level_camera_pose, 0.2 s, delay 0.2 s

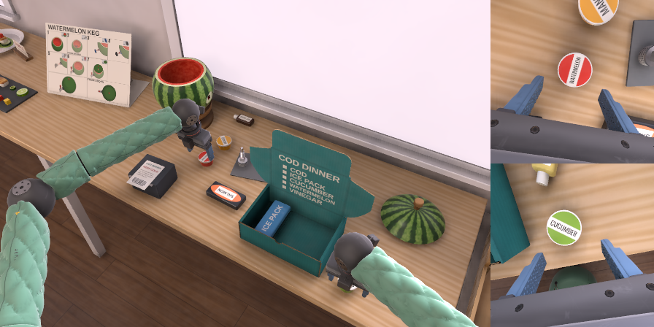R 225 1024 531, 9 99 14, 85 0 -52, 82. L -206 1024 1047, 9 99 14, 85 0 -53, 82. Base. Camera 1095, -3 72 69, 100 5 0
R556756383509599514585500448082 L449756512509599514585500447082 B500500500

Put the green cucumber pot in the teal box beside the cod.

R557757385509598515585500448079 L449756511
